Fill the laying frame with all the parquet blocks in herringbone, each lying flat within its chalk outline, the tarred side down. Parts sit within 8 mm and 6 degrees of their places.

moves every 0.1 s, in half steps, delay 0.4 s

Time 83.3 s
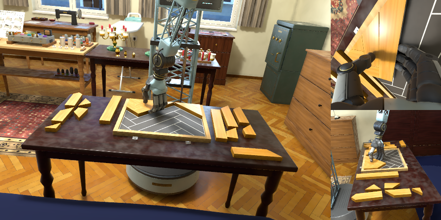C526 R491641555482596522566528431058t500459676i530540678m500540678r470539678e531463524

R555480487498490498500
R580482479495486497500
R605484471495482495500
R618486467495478495500
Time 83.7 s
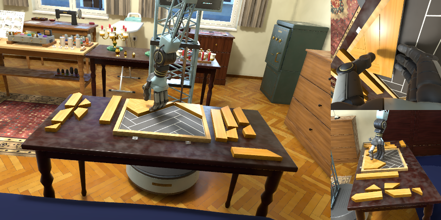C526 R494636554482596521567528431057t500459676i530539678m500539678r470539678e533456525

R626488464495476495500
R628490465495476493500
R628494465495476493500
R624496464495476493500
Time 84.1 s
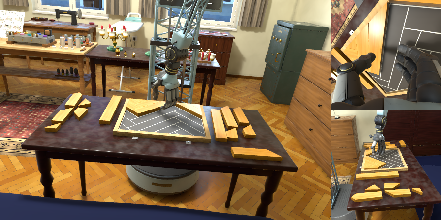C526 R509632549482597517574525437057t500459676i530539678m500539678r470539678e545452528

R626498464494478491500
R626500464494478491500
R624504464494476491500
R624506464496476490500e486514490
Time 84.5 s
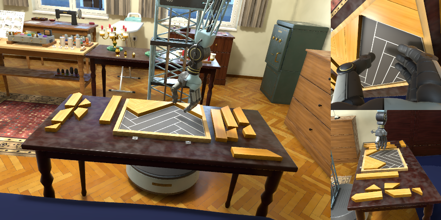C526 R539629540484598510586519453057t500459676i530539678m500539678r470539678e568446536

R626508466496476490500e477520483
R624510462496476490500e474528480
R624512464496476490500
R624514466498478490500
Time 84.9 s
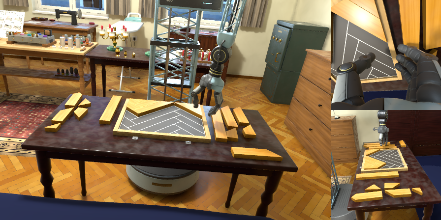C526 R563629532489599505593512466057t500459676i530539678m500539678r470539678e575444540

R614516468498480490500
R601514470499482492500
R576510480497486494500
R551506488497492494500
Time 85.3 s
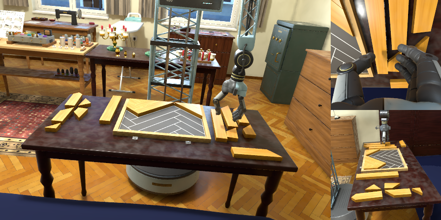C526 R590631523494600501598506483057t500459676i530539678m500539678r470539678e577447540

R524504496499496496500
R506502499500498498500
hold
R499502506
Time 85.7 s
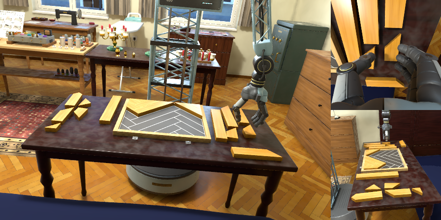C526 R613634516499600500600501496057t500459676i530539678m500539678r470539678e577456538

hold
hold
hold
R499502504
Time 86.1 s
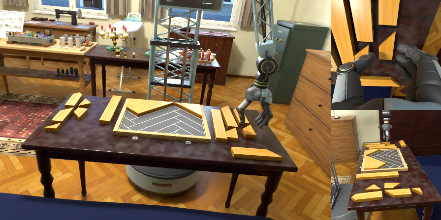C526 R615634515500600500600500498057t500459676i530539678m500539678r470539678e576456538

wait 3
R499524504
R499546504
R499556506
R502550502
